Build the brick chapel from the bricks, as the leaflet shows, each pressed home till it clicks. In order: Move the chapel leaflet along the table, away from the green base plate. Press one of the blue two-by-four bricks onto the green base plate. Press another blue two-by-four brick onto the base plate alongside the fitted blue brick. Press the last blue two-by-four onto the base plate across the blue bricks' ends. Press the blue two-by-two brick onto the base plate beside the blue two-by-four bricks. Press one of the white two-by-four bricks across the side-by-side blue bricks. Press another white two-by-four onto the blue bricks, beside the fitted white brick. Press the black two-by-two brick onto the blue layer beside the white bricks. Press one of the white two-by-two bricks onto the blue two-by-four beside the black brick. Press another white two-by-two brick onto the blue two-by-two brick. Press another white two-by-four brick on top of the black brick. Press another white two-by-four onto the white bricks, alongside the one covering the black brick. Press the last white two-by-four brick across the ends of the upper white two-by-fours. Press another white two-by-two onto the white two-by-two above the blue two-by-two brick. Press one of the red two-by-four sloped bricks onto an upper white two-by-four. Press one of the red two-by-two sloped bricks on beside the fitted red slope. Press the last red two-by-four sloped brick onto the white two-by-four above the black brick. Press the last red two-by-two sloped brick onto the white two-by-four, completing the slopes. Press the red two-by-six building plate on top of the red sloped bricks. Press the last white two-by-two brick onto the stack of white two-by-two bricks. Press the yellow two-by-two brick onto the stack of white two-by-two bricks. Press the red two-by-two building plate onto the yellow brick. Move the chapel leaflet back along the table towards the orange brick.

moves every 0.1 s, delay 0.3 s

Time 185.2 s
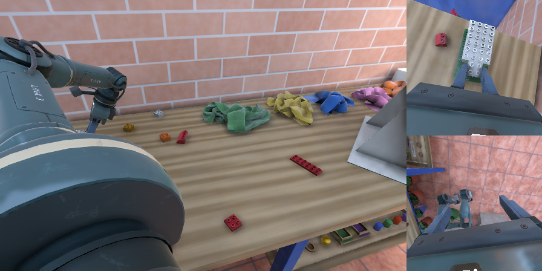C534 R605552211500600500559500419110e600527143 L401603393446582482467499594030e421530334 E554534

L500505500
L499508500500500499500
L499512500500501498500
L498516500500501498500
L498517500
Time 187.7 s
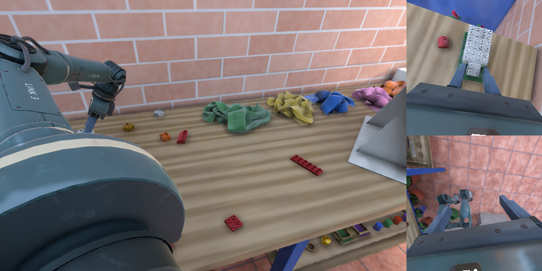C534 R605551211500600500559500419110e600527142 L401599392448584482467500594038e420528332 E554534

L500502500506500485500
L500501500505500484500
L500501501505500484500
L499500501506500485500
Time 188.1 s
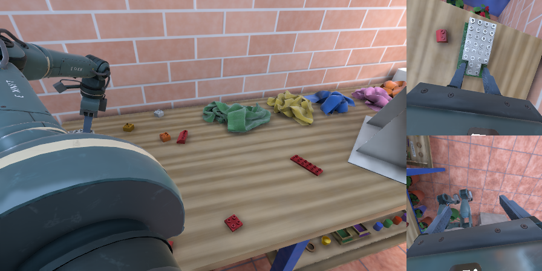C534 R605551211500600500559500419110e600527142 L401600392466593489467500595038e417526328 E554534

L500500500505500485500
L500500499505500486500
L500501500503500491500
hold
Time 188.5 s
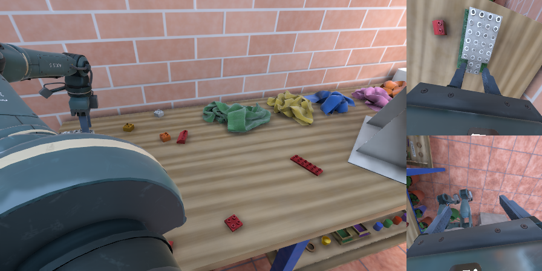C534 R605551211500600500559500419110e600527142 L401600393492600497467500594038e411527321 E554534

L500500500
L500500500500500500470
hold
hold
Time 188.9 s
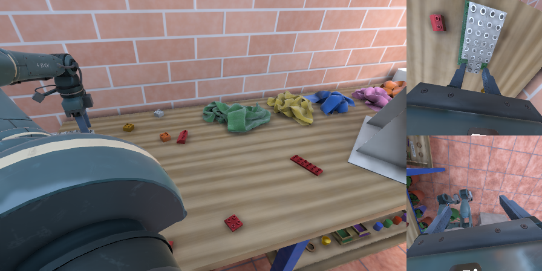C534 R605551211500600500559500419110e600527142 L401600393500600500467500594038e410528320 E554534

hold
hold
hold
hold
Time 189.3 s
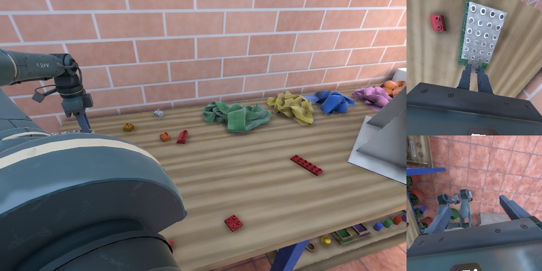C534 R605551211500600500559500419110e600527142 L401600393500600500467500594011e410528320 E554534

L500502500
L500504499
L500507500
L500508500
L500512500
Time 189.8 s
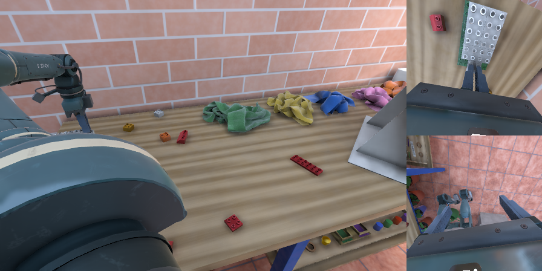C534 R605551211500600500559500419110e600527142 L401601392500600500467500594006e410528320 E554534

L500517500
L500518500
L500517501
L500510501
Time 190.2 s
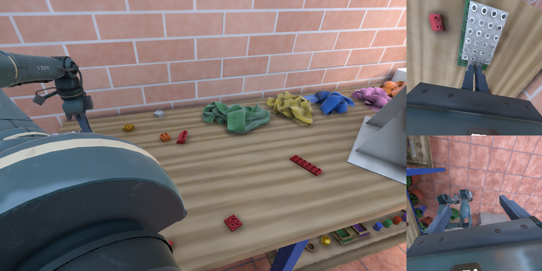C534 R605552211500600500559500419110e599527143 L401601393500600501467499594006e409528321 E554534

L500503500
L500501500
hold
hold
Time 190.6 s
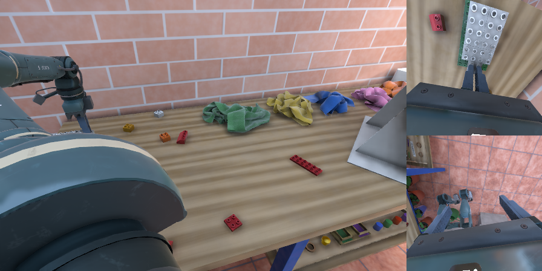C534 R605552211500600500559500419110e600527143 L401601393500600500467500594006e409528321 E554534

L513494502500503500500e500499500
L527489505500505500540e501498500
L541493507500507500540e504498505
L551501508500508500540e507500510
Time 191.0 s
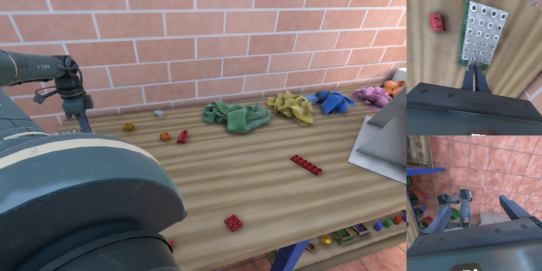C534 R605551211500600500559500419110e600527142 L402601392500600500467500595006e410528320 E554534

L555506509500509500540e509504514
L555506509500509500540e510508516
L556505509500509500540e511513518
L556505509500509500533
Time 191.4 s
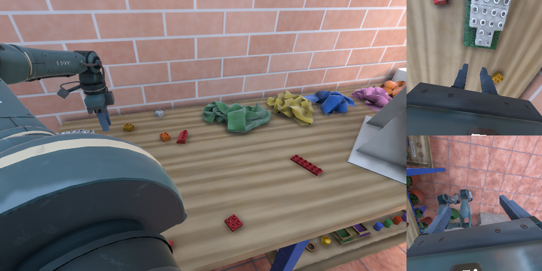C534 R605551211500600500559500419110e600527142 L424599396500600500480500598038e412528324 E554534

L555506509500509499500
L555506509500509499500
L555506509500508500500
L555507509499508500500
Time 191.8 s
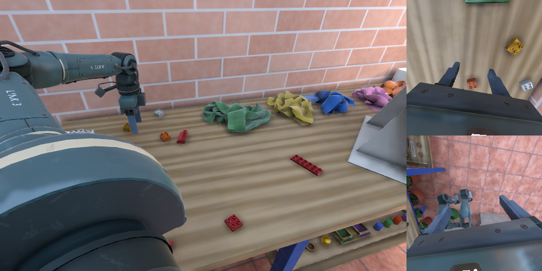C534 R605551211500600500559500419110e600527142 L445601399500600500492500600069e416532330 E554534

L552507508499508500500
L547508507500508500500
L533511505501506500500
L518513503500504499500
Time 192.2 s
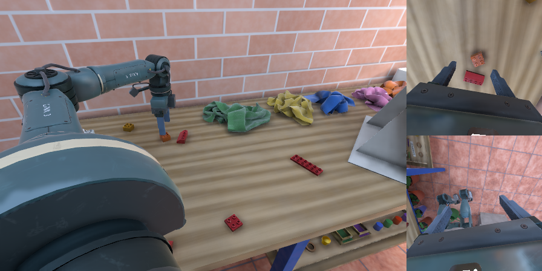C534 R605551211500600500559500419110e600527142 L472604404500600499506501600080e429549342 E554534

L506509501
hold
hold
L500500500
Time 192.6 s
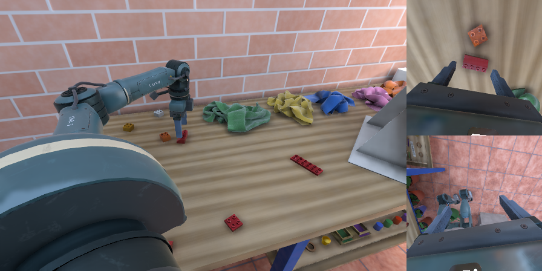C534 R605551211500600500559500419110e600527142 L481608405500600499513501599080e435555346 E554534

L500501501
L501508502501500500500
L502515502
L502517501
L500515501
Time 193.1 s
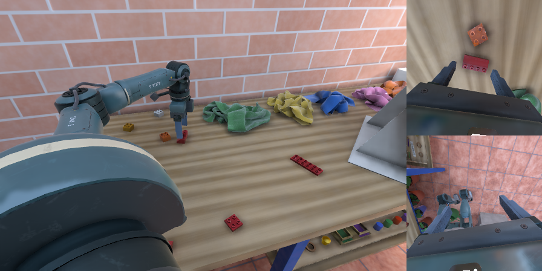C534 R605551211500600500559500419110e600527142 L481608405500600499513501599080e436556346 E554534

L500509500
hold
hold
L500500500500500501460
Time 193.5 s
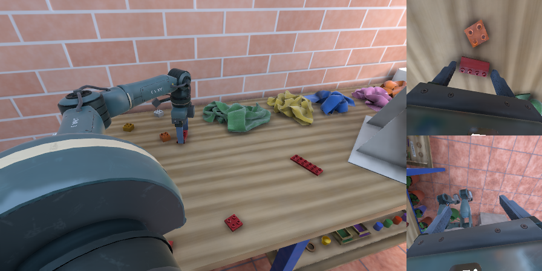C534 R605551211500600500559500419110e600527142 L482615406500600500513500599080e436557346 E554534

L500500500500500501460
L500500500500500500460
L499500500500500500460
L499500500500500500490
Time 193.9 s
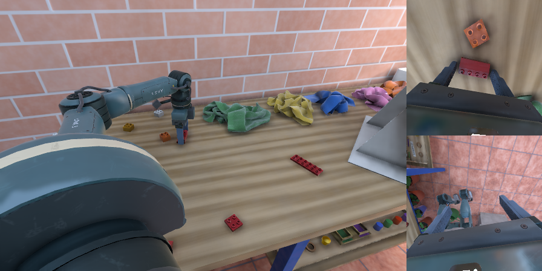C534 R605551211500600500559500419110e600527142 L482615406500600500513500599068e437558346 E554534

L500500500500500500490
L500500500500500500490
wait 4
L492486499500505500500
L481473497500509500500
L466473494501513499500
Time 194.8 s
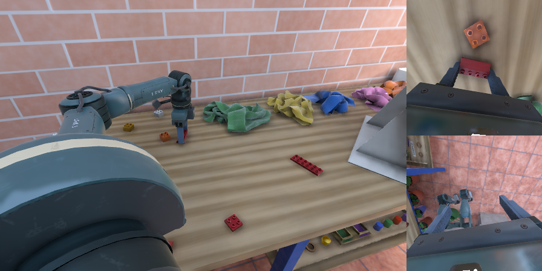C534 R605551211500600500559500419110e600527142 L482615406500600500513500599062e437558346 E554534

L453481492500515500500
L447486491500516500500
L446490491500517500500e476464477
L445491490500517500500e479472477
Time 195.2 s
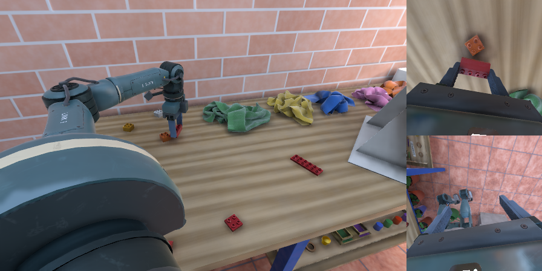C534 R605551211500600500559500419110e600527143 L471606404500600501528499596062e427545341 E554534

L445491491500516500500
L445490491500516500500
L445490490500517501500
L445491490500517501500
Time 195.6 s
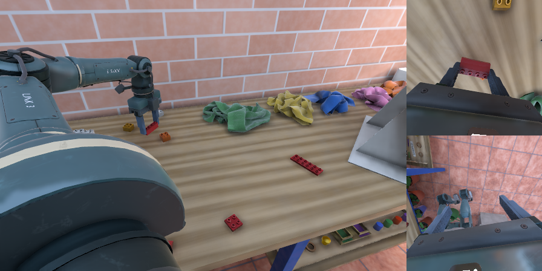C534 R605551211500600500559500419110e600527142 L450603400500600501548499588062e419534333 E554534

L445491491500516501500
L445491491499516501500
L445491490499517501500
L445491490500517500500e491505490
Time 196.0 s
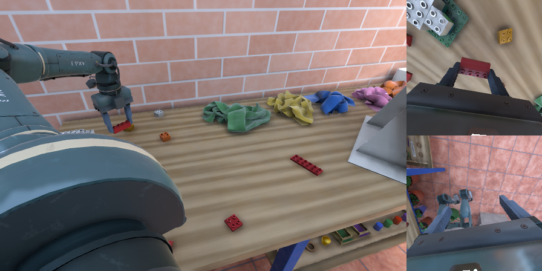C534 R605551211500600500559500419110e600527142 L423598396500600500570499571062e412526322 E554534

L446492490500517500500e492508492
L449496491500516501500e495510497
L454500492500515501500
L469507494500511501500
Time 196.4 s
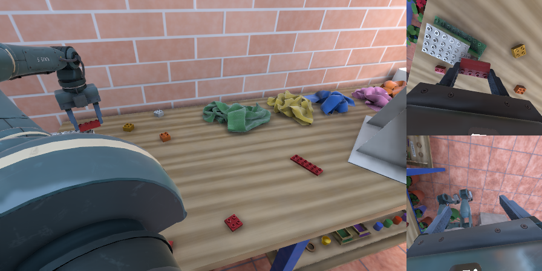C534 R605551211500600500559500419110e600527142 L401595392500600500584500554062e409527319 E554534

L484512497500506501500
L495509500500503501500
L499504500
hold
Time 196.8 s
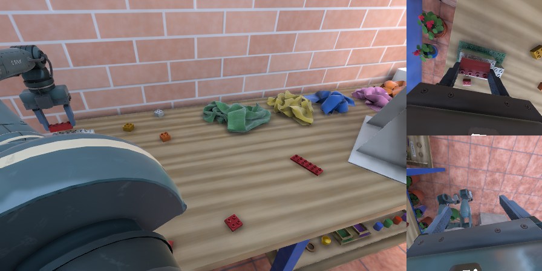C534 R605551211500600500559500419110e600527142 L382596389500600500594500535062e407532319 E554534

hold
L501501500499500499500
L501503500
L501504500
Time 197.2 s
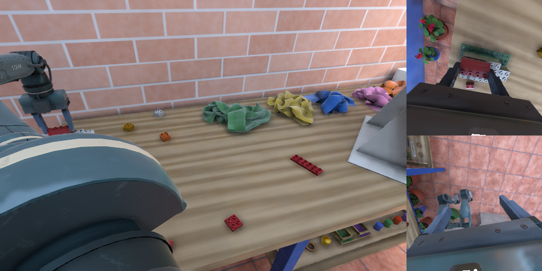C534 R605551211500600500559500419110e600527142 L381597388499600500594501533062e407532319 E554534

L500503500
L500503500
L500504500
L500506500
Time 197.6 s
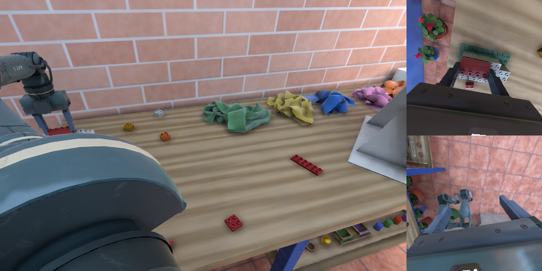C534 R605551211500600500559500419110e600527142 L382598388500600499594500533062e408533319 E554534

L500510500
L500515500499500499500
L500516500
L500516500
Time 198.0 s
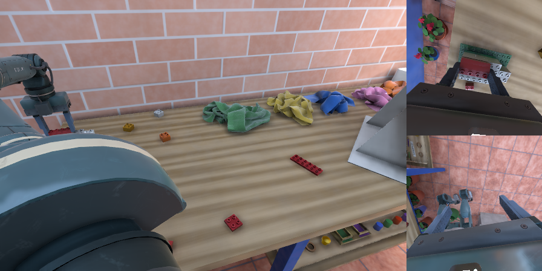C534 R605551211500600500559500419110e600527143 L381599389500600500594500533062e407533320 E554534

L500515500498500499500
L500509500
L500502500499500499500
L500501500
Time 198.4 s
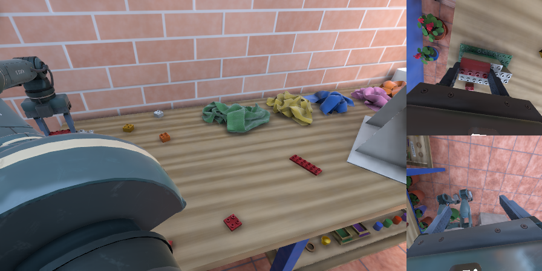C534 R605552211500600500559500419110e599527143 L381600389500600500594500534062e407534321 E554534

hold
hold
hold
L501501500500500500510
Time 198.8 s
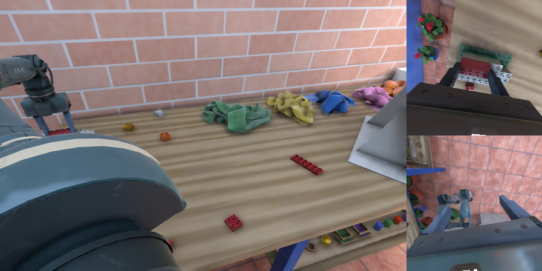C534 R605551211500600500559500419110e600527143 L381600389500600499594500533062e408533319 E554534

L501501500500500500509
L500500500
hold
L501497500
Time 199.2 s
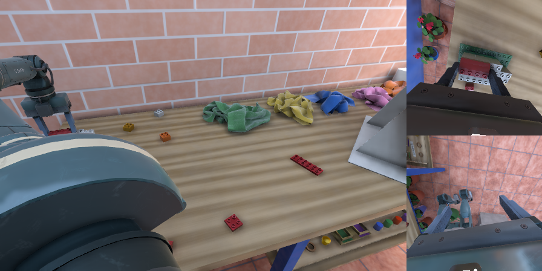C534 R605551211500600500559500419110e600527142 L382600389500600499594500533071e407533319 E554534

L504486499500503500500
L510475497500507500460
L524480493500512500460
L538492490500516500463
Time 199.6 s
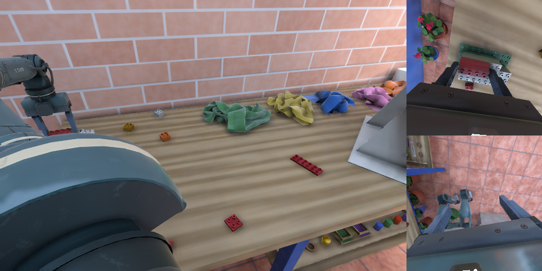C534 R605551211500600500559500419110e600527142 L382598388500600499595500532071e407532319 E554534

L544501489500518500500e493489481
L545503489500519500500e494494485
L545504488499519499500
L545504488499518499500
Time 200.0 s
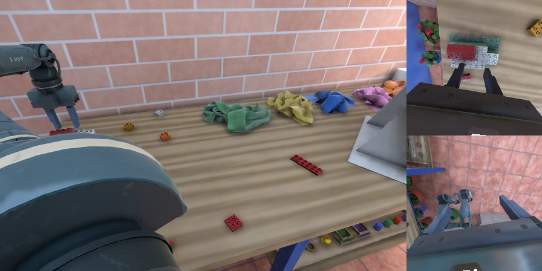C534 R605551211500600500559500419110e600527143 L394593385500600499599500514040e406526313 E554534

L544504488500518500500
L544504488500519500500
L545504489500519499500
L545504489500518499500
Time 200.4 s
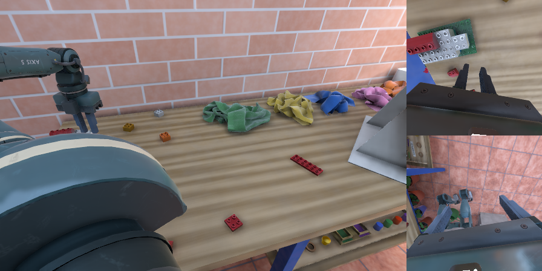C534 R605551211500600500559500419110e600527142 L416594379499600499598501482025e404523307 E554534

L545504488500518500500e501503505
L545504488500519500500
L545503487499519499500
L543503485499518499500
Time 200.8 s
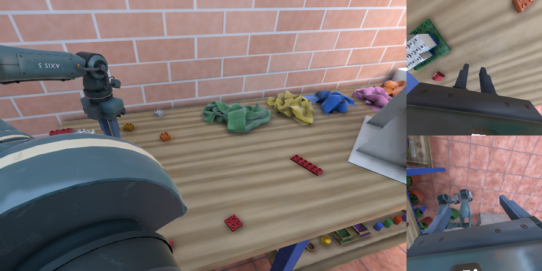C534 R605551211500600500559500419110e600527143 L433596374500600500591500458025e405522307 E554534

L543504482500518500500
L542504481500518500500
L541503479500519499500e505508513
L540503477500519499500e505511514
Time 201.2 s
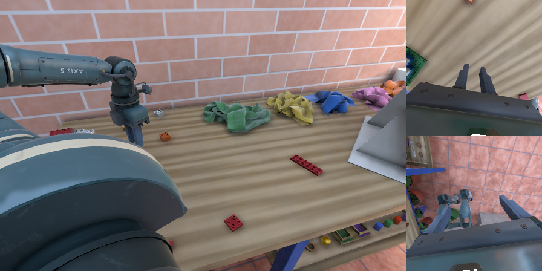C534 R605551211500600500559500419110e600527142 L455597367499600500573500432025e407524313 E554534

L538503474500518500500
L537503473499518500500
L536503471499519500500
L535503469500519500500
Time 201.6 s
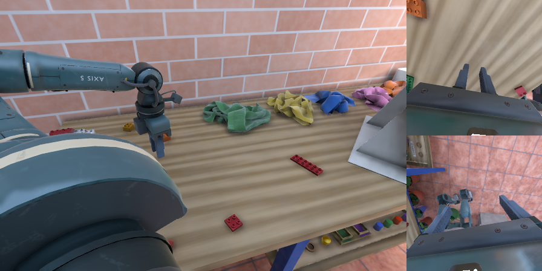C534 R605551211500600500559500419110e600527143 L472598357499600500551501414025e409527319 E554534

L533502467500518499500
L532502466499518499500
L531502465499519500500
L531503466500518500500
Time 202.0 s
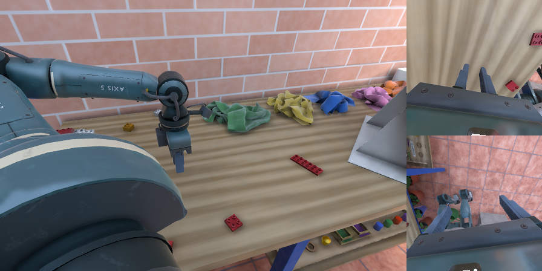C534 R605551211500600500559500419110e600527143 L485599345499600500528501404025e413531326 E554534

L531503465500518500500
L531502465499519500500
L531502465499519500500e551542526
L532502465499518500500e557539522
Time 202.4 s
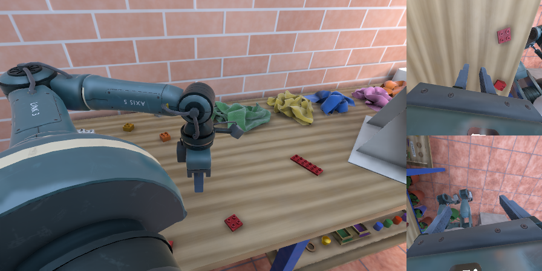C534 R605551211500600500559500419110e600527143 L499600330500600501500501400025e423542337 E554534

L531502465500518500500
L530502464500519500500e564526511
L530502465499518499500e559512507
L528502469499516499500e553503503
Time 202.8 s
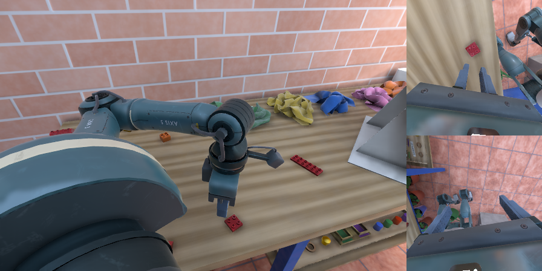C534 R605551211500600500559500419110e600527142 L514601313499600500469500405025e452564350 E554534

L520501477500512500500e541495501
L513501485500508500500e525491501
L506500493
L502500498
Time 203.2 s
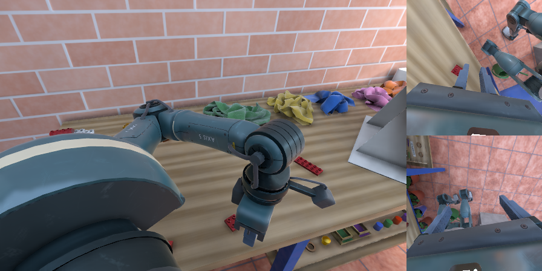C534 R605551211500600500559500419110e600527143 L525602300500600501447500415025e475566352 E554534

hold
hold
hold
L500500500500501500500e498489503
Le497478505
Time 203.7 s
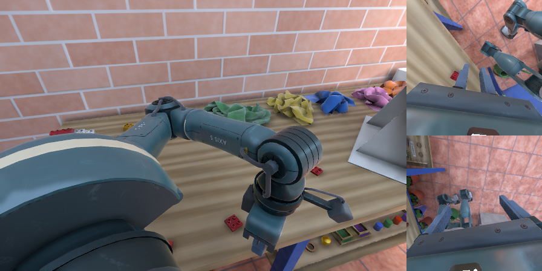C534 R605551211500600500559500419110e600527142 L527602298500600500444500417025e478565352 E554534

L500500501500500500500e497476504
Le497477503
L500499500e497477503
Le498478502
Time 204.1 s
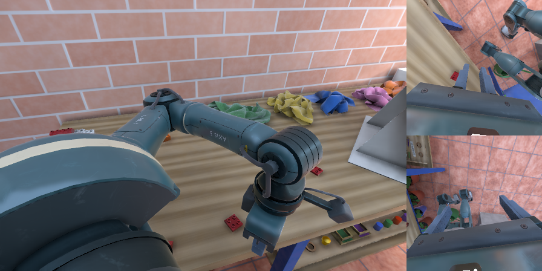C534 R605551211500600500559500419110e600527143 L527602298500600500444500417025e477557354 E554534

Re500500499 Le499478500
hold
hold
hold
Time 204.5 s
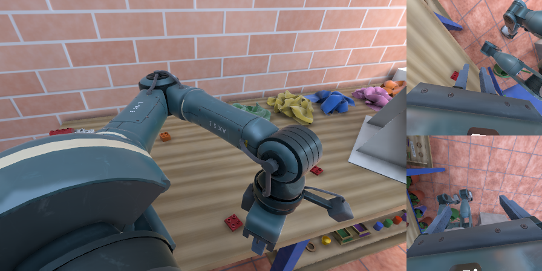C534 R605551211500600500559500419110e600527143 L527602298500600500444500417025e477550354 E554534

B499500503
B497500515
B493499533
B489499549
B487498558
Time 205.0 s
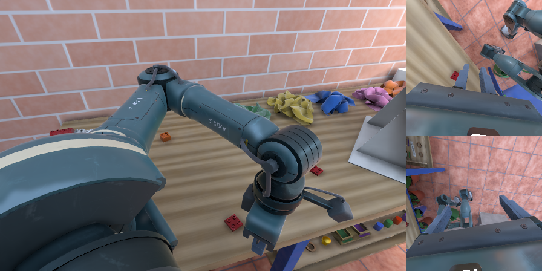C534 R605551211500600500559500419110e600527142 L527602298500600500444500417025e476547354 E554534

L500500500 B487498558
B489499550
B492499535
B496500517
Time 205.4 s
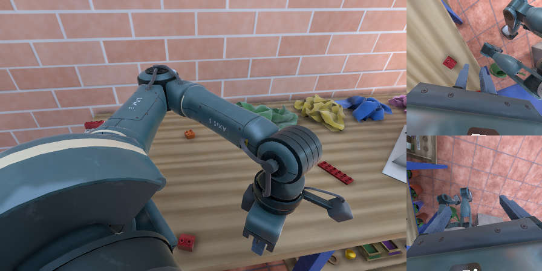C534 R605551211500600500559500419110e600527142 L527602298500600500444500417025e477547354 E554534

B499500512
B501502522
B501503540
B501504553
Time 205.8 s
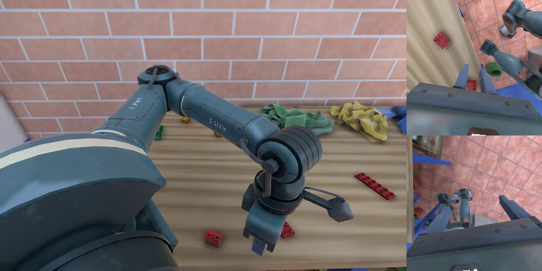C534 R605551211500600500559500419110e600527143 L527602298500600500444500417025e476547354 E554534

B500504559
B500504556
B500503545
B500502528
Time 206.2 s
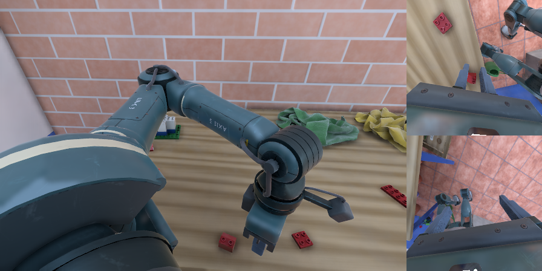C534 R605551211500600500559500419110e600527142 L527602298500600500444500417025e477547354 E554534

hold
hold
hold
hold
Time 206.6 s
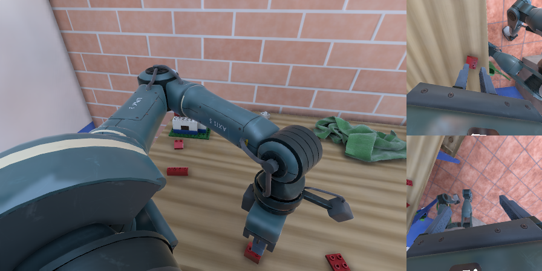C534 R605551211500600500559500419110e600527142 L527602298500600500444500417025e477547354 E554534

hold
L498512501
L496523502
L496524502
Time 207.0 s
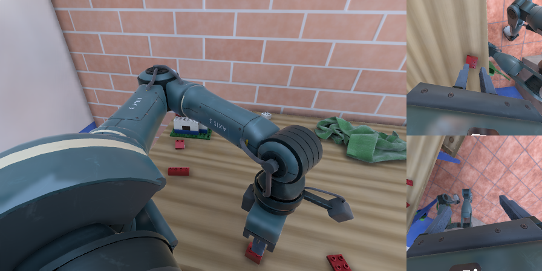C534 R605551211500600500559500419110e600527142 L527602298500600500444500417025e477547354 E554534

L497519501
L499511500
hold
hold
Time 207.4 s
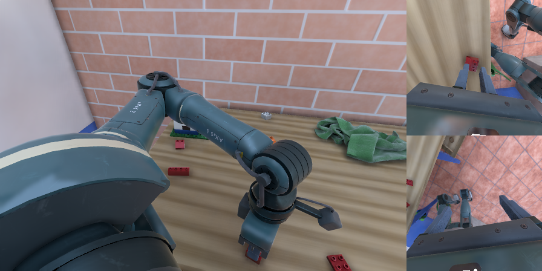C534 R605551211500600500559500419110e600527142 L526609299500600500444500417025e475551354 E554534

L500499500500500500475
hold
hold
hold
